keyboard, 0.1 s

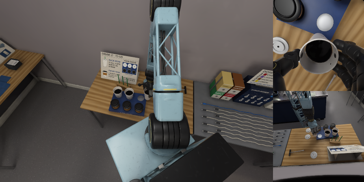R 112 989 621, 0 100 2, -16 -2 99, 74, tips 0 -49 176, 30 40 178, 0 48 178, -30 41 178. Base. Camera 1177, 0 84 54, 100 0 0

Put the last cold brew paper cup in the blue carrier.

> a12 f2 w4 x14
